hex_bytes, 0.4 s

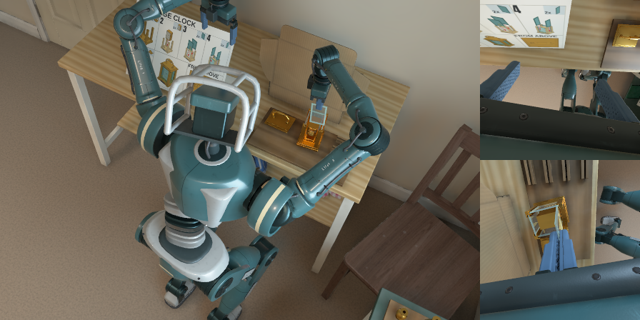R 312 1157 1016, 9 100 -2, -36 1 -93, 2. L -28 1054 1232, 0 100 0, 79 0 -62, 110. Base. Camera 1401, 3 83 56, 100 -4 0

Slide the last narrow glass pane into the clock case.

7818318687F281F7F0FFD800800800800800800000800800800
